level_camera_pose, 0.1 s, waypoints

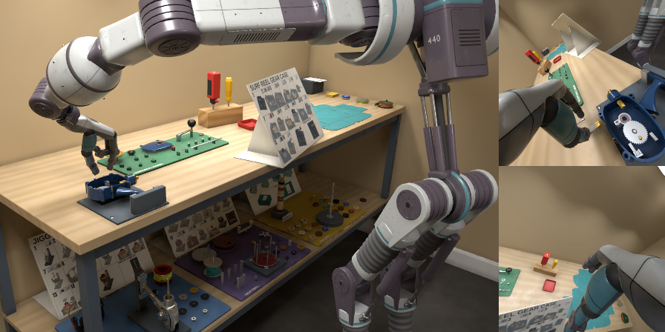R 165 18 1769, 0 100 0, -44 0 90, 119, tips 21 -14 152, 30 130 154, 6 130 155. L -413 519 1271, 1 100 1, -66 2 -76, 12, tips 22 -36 153, 23 -82 155, 9 -54 93. Base. Camera 584, 1 37 93, 100 -3 0
R541504692500600500456500590119t500500500i500500500m500500500 L397630568501600501434502424012t500500500i500500500m500500500 B500500500

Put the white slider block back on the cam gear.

L397630568501600501436501423012
